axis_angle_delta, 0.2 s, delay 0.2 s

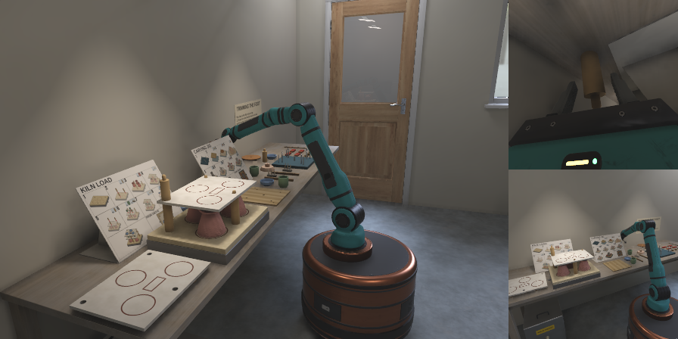R 786 -386 57, 36 47 -81, -79 61 0, 62. Base. Camera 533 1759 648, 1 -96 -27, -100 0 -3

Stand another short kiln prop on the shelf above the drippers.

position: 0.0 0.1 -0.1; rotation: -0.23 0.96 -0.16 0.1; gripper: 2.2
base: 0.0 0.0 0.0
